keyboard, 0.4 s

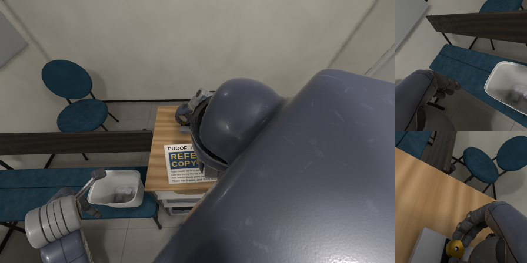R -81 732 597, 0 100 -1, -97 1 25, 21, tips 14 30 124, 23 66 125, 6 64 125, -10 40 63, -21 40 57. L -352 542 107, 0 100 0, 88 0 -47, 96, tips 15 12 123, 21 -106 124, 4 -106 125, -13 -107 122, -28 -104 102. Base. Head -62 54. Camera 771, 0 81 58, 100 0 0

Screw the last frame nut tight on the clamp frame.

R> e42 x16 thumb 1 5 -1 index -1 -3 0 middle 0 -3 0 ring 0 0 -4 little 0 0 -3
